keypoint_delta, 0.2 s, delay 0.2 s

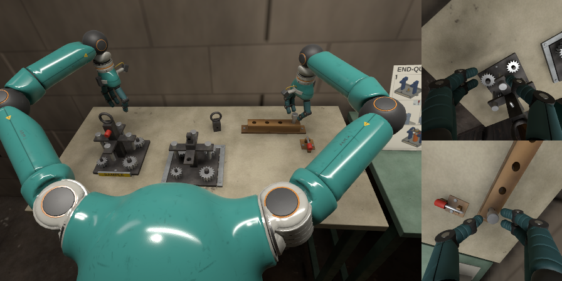R 273 632 776, -3 100 7, -44 -8 89, 31, tips 0 -24 146, 12 23 146, -12 24 147. L -375 555 785, 0 100 0, 77 0 -64, 48, tips 0 33 145, 12 -32 147, -12 -32 147. Base. Camera 1571, -5 70 72, 100 7 0

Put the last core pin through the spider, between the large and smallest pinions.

R500503500495500509503501493t500506500i500496501m500495500 L500500500503500497496500503t500500500i500500500m500500500
